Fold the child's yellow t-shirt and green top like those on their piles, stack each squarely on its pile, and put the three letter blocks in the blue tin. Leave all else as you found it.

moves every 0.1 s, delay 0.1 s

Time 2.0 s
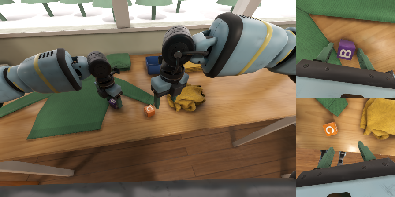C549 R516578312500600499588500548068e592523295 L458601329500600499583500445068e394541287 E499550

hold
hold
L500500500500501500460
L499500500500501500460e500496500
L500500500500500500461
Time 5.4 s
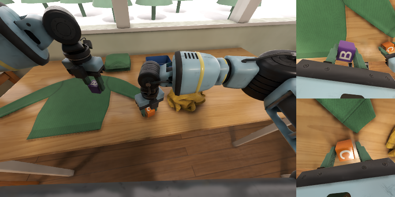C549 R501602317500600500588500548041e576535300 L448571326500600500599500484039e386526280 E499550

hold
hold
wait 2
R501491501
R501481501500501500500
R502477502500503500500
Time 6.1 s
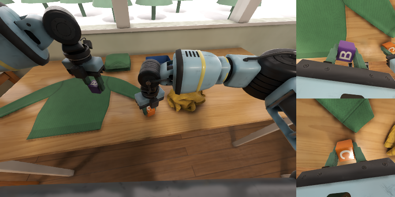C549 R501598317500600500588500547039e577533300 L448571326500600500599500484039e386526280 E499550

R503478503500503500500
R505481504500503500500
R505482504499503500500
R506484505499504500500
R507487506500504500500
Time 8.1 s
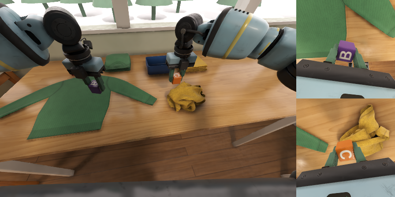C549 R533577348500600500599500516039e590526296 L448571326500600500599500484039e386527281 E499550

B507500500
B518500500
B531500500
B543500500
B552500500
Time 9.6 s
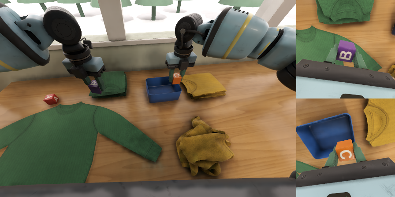C549 R533578348500600500599500516039e590525295 L448572326500600500599500484039e386526280 E499550

L500498497
hold
hold
hold
hold
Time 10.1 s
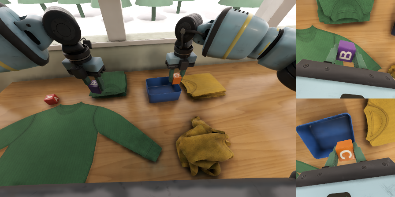C549 R533578348500600500599500516039e590526296 L448571326500600501599500485039e386526280 E499550

hold
R494507504
R488514509
R488517509
R491517507
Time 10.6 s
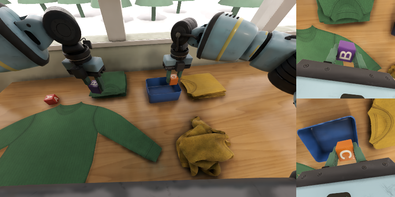C549 R529582351501600500599500516039e586528298 L448571326500600501599500485039e386526280 E499550

R496517504
R498517502
R499518501
R500518501
R500518500
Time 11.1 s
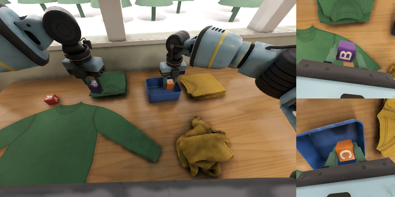C549 R528591352500600500599500516039e584532299 L448571326500600501599500485039e386526280 E499550

R500518500
R500519500
R500518500
R500511500
hold
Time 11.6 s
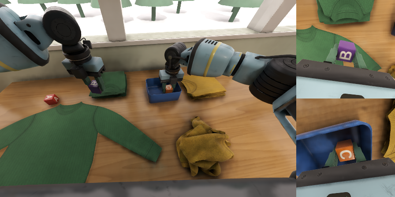C549 R528601352500600500599500516039e584538299 L448571326500600501599500485039e386526280 E499550

R500500500
hold
R500500500500500501511
hold
hold
hold
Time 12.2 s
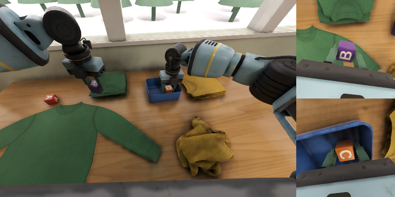C549 R528601352499600500599501516050e584538299 L448571326500600501599500485039e386527280 E499550

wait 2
R500491500 L502500501500499500500
R500481500 L505500502
R501477500 L508501503500499500500
R501479500 L509501503500498500500
R500480500 L510501503499498500500
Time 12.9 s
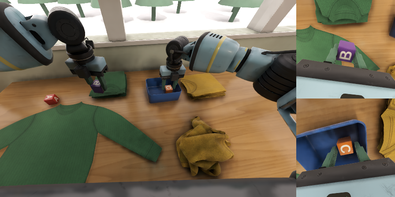C549 R528592352499600500599501516050e585534299 L451572327500600500599500487039e389527282 E499550

R500480499 L511502503499498500500
R501482499 L512502504500498500500
R502484499 L513501504501498500500
R502485499 L514501504500497500500
R505485498 L516502505500497500500
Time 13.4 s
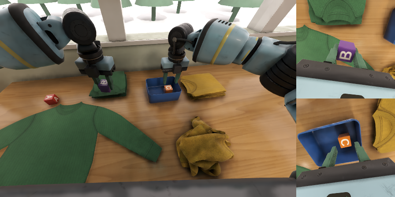C549 R528583352499600500599500516050e585529298 L458572329500600500600500492039e394527286 E499550

R512486494e512490496 L520502506500497500500
R519487490e520489492 L525502506500497500500
R528487486 L530502507500496500500
R534487483 L533503508501496500500
R539487481499499500500 L536503509501496500500
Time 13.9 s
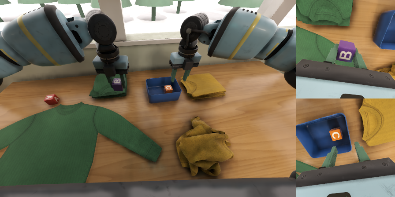C549 R539576347500600501599500516050e594526294 L470574333500600499600500498039e404527291 E499550

R543487479 L538503509500495499500
R546487477500499499500 L539503509500495499500e536497510
R547488476500499499500 L538503509500495500500e537496508
R547490477 L538503509501495500500e538499507
R546491477499499500500 L537504508501496500500e538502505
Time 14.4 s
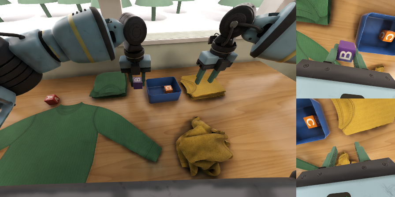C549 R566569333500600501598500517050e619524278 L493576338500600500600500508039e428527298 E499550

R543491478 L534503508500496500500e537501503
R540491480 L531504507500496500500
R535493483e520501474 L527505507501497500500
R530495485 L523505506501498499500
R522497489499499500500 L517506504500498499500
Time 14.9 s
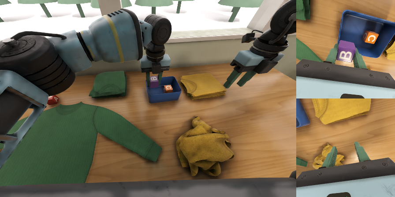C549 R586565323500600500598500518050e633525262 L510578342500600500599500514039e446528298 E499550

R515498493 L512507503
R507498497 L507507502
R502499499500500499500 L503508501
L501510501
L501512501
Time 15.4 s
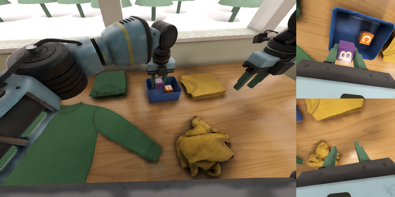C549 R591564321501600500598500519050e635526260 L513583343501600500599499515039e450531298 E499550

L501514501
L501515500
L501517500
L501518501
L501520501
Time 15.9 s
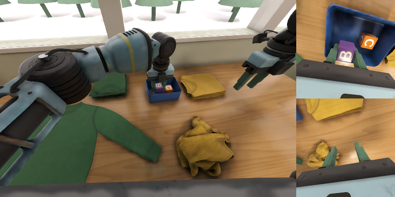C549 R591564321501600500598499519050e634526260 L514592343501600500599499515039e451536298 E499550

L500520500
L500521500
L500519500e503506501
L500512500e501502500
hold
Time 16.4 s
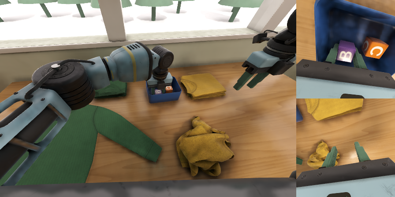C549 R591564321501600499598499519050e634526260 L514601343500600500599500515039e451540298 E499550

L500500500
hold
L500500500500500500510
hold
hold
hold
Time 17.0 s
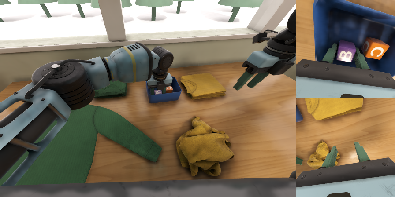C549 R591564321501600500598499519050e634526260 L514601343501600500599499515049e451540298 E499550

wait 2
L500487500
L500475499
L499471499
L499474499
L499477500
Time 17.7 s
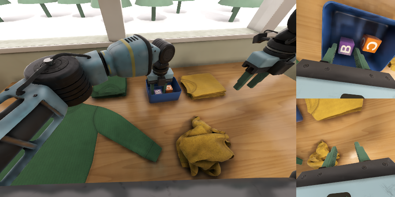C549 R591564321501600500598499519050e634526260 L514593343501600500599499515049e450536298 E499550

L499479500
L497482499
L493485499500500501503
L484487498
L475488498e472491501
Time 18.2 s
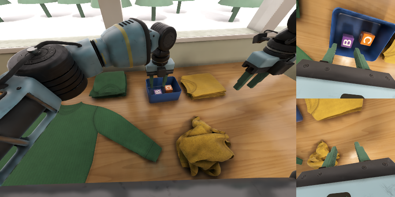C549 R591564321501600500598499519050e634526260 L511581342500600500599500515052e447530298 E499550

L467491498e464491500
L464494498e463494499
L463497497
L463500497499499500503
L460501498
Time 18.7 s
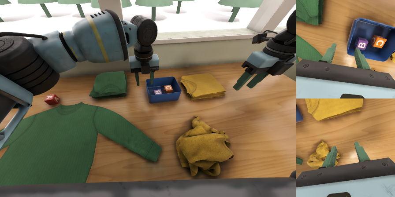C549 R591564321501600500598499519050e634526260 L493578341500600500599500515052e427528298 E499550

R500500500 L457500498
L454500497500499500500e459498490
L452500497
L450500497500499500500
L449500497500498500503
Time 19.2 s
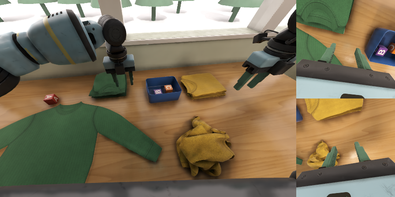C549 R591563321501600500598500519050e634526259 L468577340500600500599500517055e404528291 E499550

L447501497e462500481
L446500497499498501500
L446500497500498501500
L447502497500498500500
L446501497500498500500
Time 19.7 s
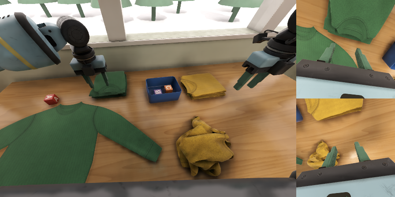C549 R591564321501600500598500519050e634526260 L439578338500600500598500520058e385530280 E499550

L447501497500498500500e474501477
L449501497500498501500e478500478
L451501497500498501500e481501480
L452502497
L454501498500499500503
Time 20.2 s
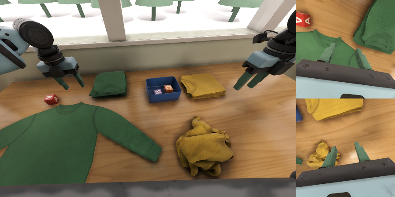C549 R591564321501600500598499519050e634526260 L410579337500600500597500524058e373531268 E499550

L457501498500498500500
L460501498
L464502498500499501500
L468502499
Re500500500 L472502499500499500500e496498494
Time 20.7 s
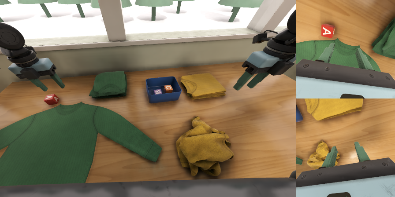C549 R591564321501600500598499519050e635526260 L390579336500600500597500526061e368533262 E499550

L476503499
L479506500
L482511500
L485515500
L488519499
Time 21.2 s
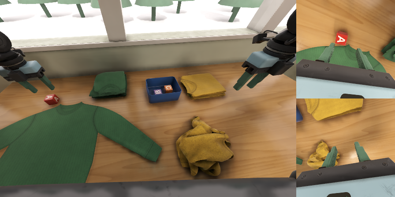C549 R591564321501600500598499519050e634526260 L376583336500600500596500527061e366534259 E499550

L493519500
L497518500
L500516500
L500516500
L500516500
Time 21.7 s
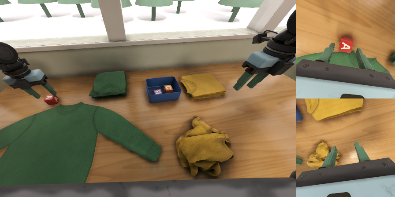C549 R591564321501600500598499519050e634526260 L373593336500600500596500527061e366538258 E499550

L500516500
L500516500
L500515500
L500509500
L500503500
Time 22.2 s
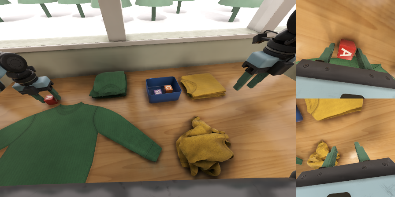C549 R591564321501600500598499519050e635526260 L373602336500600500596500527061e366541259 E499550

hold
hold
L500500500500500500464
hold
hold
hold
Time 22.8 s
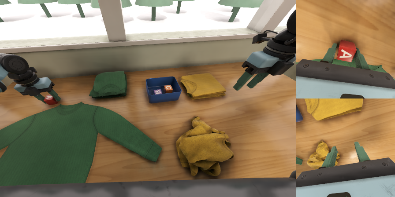C549 R591564321501600500598499519050e634526260 L373602336500600500596500527039e366541259 E499550

hold
hold
L500490500
L501481500e500489501
L502477500e500490501
L502478500e500492500
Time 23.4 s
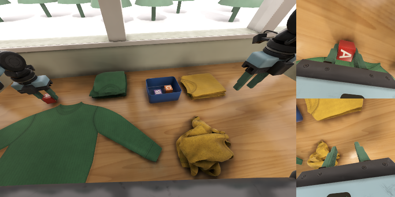C549 R591564321501600500598499519050e635526260 L374597336500600500596500527039e366538259 E499550

L502480500
L504480501
L507482501
L512482501499501500500
L523482502499502500500
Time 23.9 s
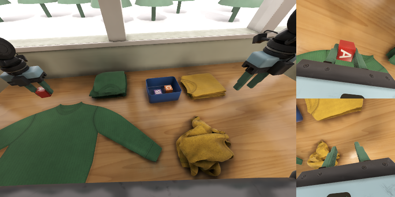C549 R591564321501600500598499519050e634526260 L376586336500600500596500526039e366534259 E499550

L533483503500502500500
L539487504500502500500
L541492504500502500500e509494514
L542497505500502500500e511494515
L543499505
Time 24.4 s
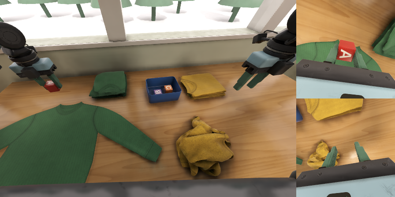C549 R591564321501600499598499519050e634526260 L396579338499600500597501523039e371531266 E499550

L545500506500501500500
L548500506501502500500
L550500507
L551500508501501499500e523495523
L553501508501501499500
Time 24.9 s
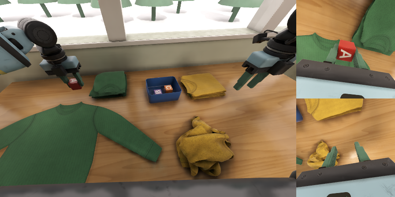C549 R591564321501600500598499519050e634526260 L422579341499600501598501520039e381530277 E499550

L554500508501501500500
L554500508502501500500
L554500508502501500500e533496521
L554501508502501500500e537495521
L553500508502501500500
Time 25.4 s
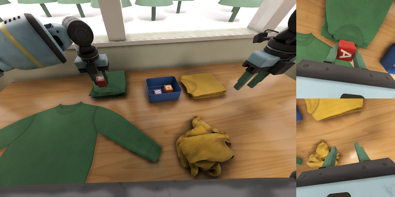C549 R591564321501600500598499519050e635526260 L451579345499600503598500518039e400529289 E499550

L552501508
L551501508501501500500
L549501508502502500500
L547501507e539498508
L544501507e540498506
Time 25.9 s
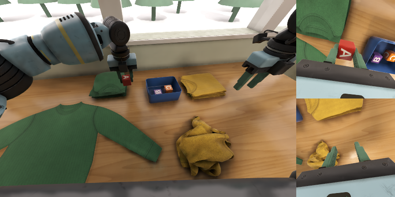C549 R591564321501600499598499519050e634526260 L479580349499600506599500516039e423529297 E499550

L541501507502500500500e540500505
L537502506e536502502
L533500505e534500500
L529501504501501499500e531501500
L525502504e526501498
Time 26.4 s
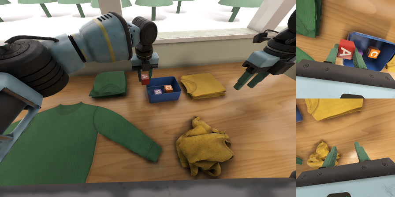C549 R591564321501600500598499519050e634526260 L500580352499600507599500516039e443529298 E499550

L520503504
L517505503
L514508502
L511511502
L507513502
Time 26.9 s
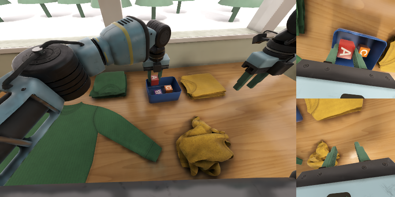C549 R591564321501600500598499519050e634526260 L510584354500600508599499515039e454532297 E499550

L505514501
L502515502
L501516502
L500517501
L500518501
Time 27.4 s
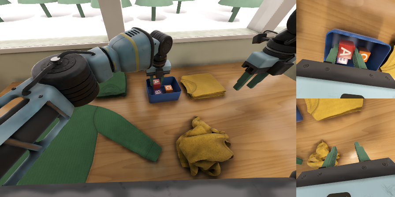C549 R591564321501600500598499519050e635526260 L512592355500600508599499515039e456537297 E499550

L500520502
L500520502
L500513501
hold
hold
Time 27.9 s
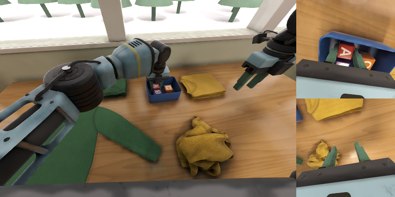C549 R591564321501600500598499519050e634526260 L512599356500600509599499515039e458541297 E499550

L500501501
hold
hold
hold
L500500500
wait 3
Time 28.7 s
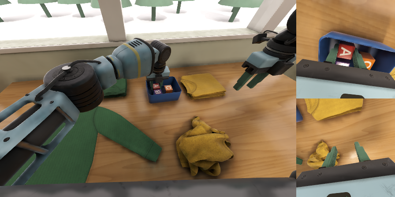C549 R591564321501600500598499519050e635526260 L512599356500600508599499515039e458540297 E499550

L500500500500500500510
L500500500500500500509
hold
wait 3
R500501500500504500500 L500494499
R500501500500508500500 L500487498500501501500
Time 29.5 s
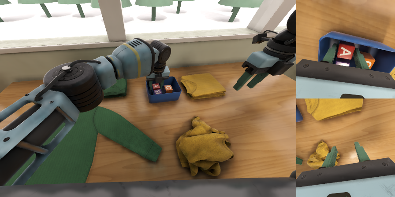C549 R591564321501600500598499518050e634526260 L512598356500600508599499515048e457540297 E499550

R499501500500510500500 L500481498500502501500
R499501501500510501500 L500479498499502500500
R499501501500509501500 L499478499499502500500
R499501501501509500500 L499480499500503500500
R498501501501510500500 L500483499500504500500
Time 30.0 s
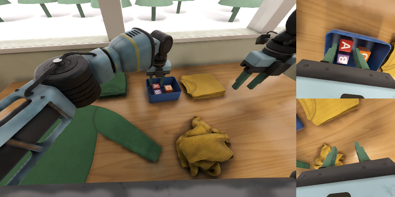C549 R590565321500600500600500501050e635527260 L512588355499600508599500512048e457534297 E499550

R498501502500510500500 L500486499499503500500
R498502502500509500500 L500491499499503500500
R498502502500510500500 L500495499500504500500
R497502502500510500500 L499497498500505501500
R497501502500510500500 L498498498500505501500
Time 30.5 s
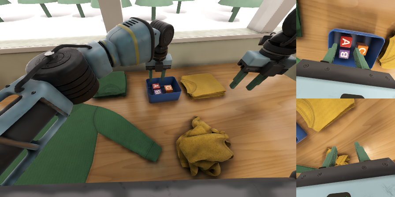C549 R589565322500600500598500481050e634527261 L512582354500600507600500504048e456532297 E499550

R496502502500510500500 L498499499499505500500
R495502502500510500500 L497500499499505500500
R494502503500510500500 L496500498500506500500
R493502503500510500497 L495500498500507500500
R492503504500510500500e496496505 L495499498500507500500
